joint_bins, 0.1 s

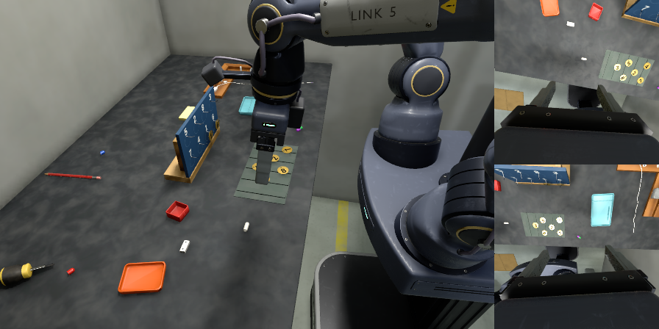R joints -2 7 11 81 -21 96 11, 407 -255 335, 0 0 -100, 0 -100 0, 110. L joints -18 7 4 104 -22 72 28, 397 159 240, 12 -1 -99, -1 -100 1, 81. Torso joints 508. Camera 355 554 577, 14 -74 -66, -99 -14 -5

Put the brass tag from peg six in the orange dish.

134 128 124 122 128 130 117 255 121 135 131 131 121 117 144 172 128
